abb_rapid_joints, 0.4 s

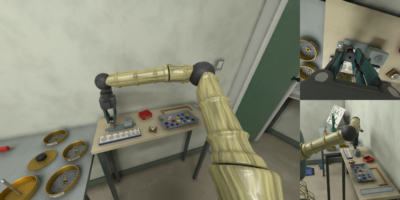R joints 119 30 74 104 -65 -83 -102, 684 -13 85, 0 1 -100, -16 -99 -1, 24. Torso joints 438. Camera 134 -36 466, 82 -35 -46, -39 -92 0
MoveAbsJ [119.5,29.9,73.5,104.2,-65.4,-82.9,-101.6], vmax, fine, tool0;
g_MoveTo 24.0;
Set_torso [437.7];

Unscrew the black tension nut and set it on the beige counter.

MoveAbsJ [115.5,31.0,78.6,104.2,-68.5,-86.7,-145.8], vmax, fine, tool0;
g_MoveTo 15.2;
Set_torso [436.9];
